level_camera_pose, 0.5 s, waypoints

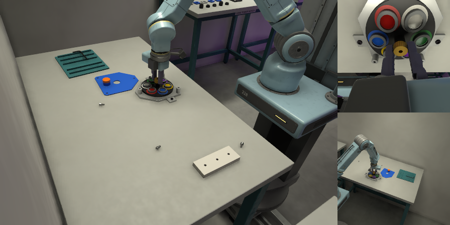R -6 491 805, 1 100 1, -69 0 72, 22. Base. Camera 543, 4 62 78, 100 -6 0
R498623451501600501431500572022 B500500500

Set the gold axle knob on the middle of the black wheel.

R495623451502600500535499594012
